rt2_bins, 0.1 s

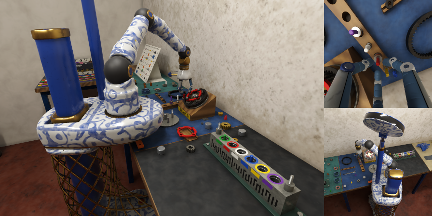R 375 421 85, 0 0 -100, 67 74 -1, 25, tips 0 -21 147, 18 11 146, -18 10 147. Base. Camera 219 -753 509, 1 91 -41, 100 -2 -4

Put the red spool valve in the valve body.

0 129 127 125 128 128 128 228 128 132 127 124 126 126 131 126 126 128 128 128
